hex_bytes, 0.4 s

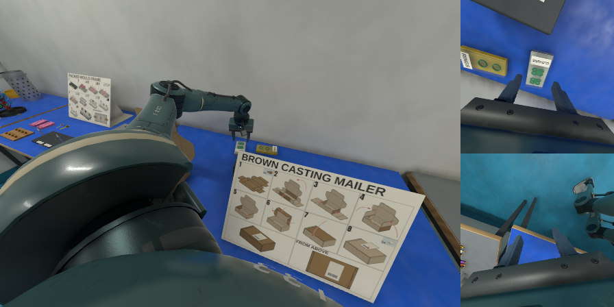R 451 402 -195, 9 98 19, -96 13 -24, 60. L 55 452 653, 4 97 25, -99 0 15, 61. Base. Head 52 40. Camera 544, 0 65 76, 100 0 0

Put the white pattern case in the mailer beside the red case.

8008008008008008007487947E08B57FC8077EF731800800800800800
